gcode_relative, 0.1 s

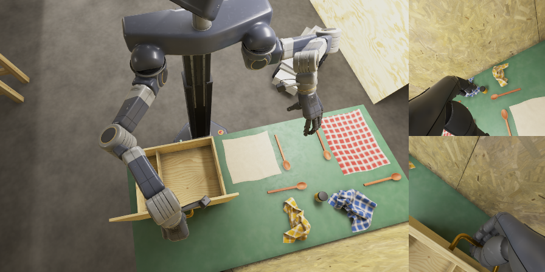R 614 -208 1267, -41 0 -91, 91 0 -41, 0, tips 15 41 123, 21 50 125, 4 48 124, -13 51 121, -29 52 108. L 374 304 1293, 0 0 -100, -97 -24 0, 96, tips 15 12 123, 21 -106 124, 4 -106 125, -13 -107 122, -28 -104 102. Base. Camera 668 -136 2060, -38 9 -92, 23 97 0

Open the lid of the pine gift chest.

T1 G91 G1 X0.0 Y0.0 Z0.0 A0.0 B0.0 C0.0 S0.3
